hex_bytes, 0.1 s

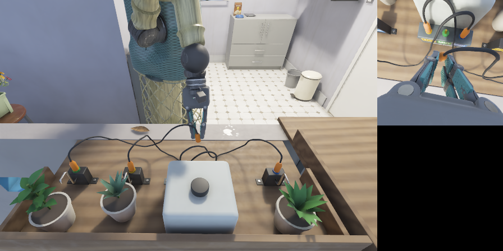R 30 419 476, 5 92 -39, -99 11 12, 17. Camera 559, 0 64 77, 100 0 0

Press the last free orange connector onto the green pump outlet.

88D82186D7CA871759FF4
